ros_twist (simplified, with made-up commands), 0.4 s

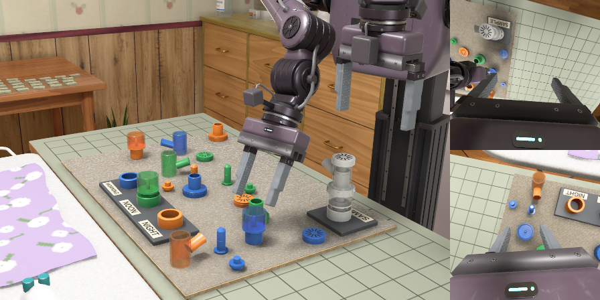R 641 68 959, 50 1 -87, 2 -100 0, 58. L 580 239 1125, 0 0 -100, 18 98 0, 110. Base. Camera 1348 631 1371, -70 -62 -35, -67 74 1

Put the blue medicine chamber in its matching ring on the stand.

right_twist: {linear: {x: 0.002, y: 0.002, z: -0.071}, angular: {x: 0.00, y: 0.00, z: 0.00}}
right_gripper: {position: 0.058}
left_twist: {linear: {x: 0.000, y: 0.000, z: 0.000}, angular: {x: 0.00, y: 0.00, z: 0.00}}
left_gripper: {position: 0.110}
cmd_vel: {linear: {x: 0.000, y: 0.000}, angular: {z: 0.000}}
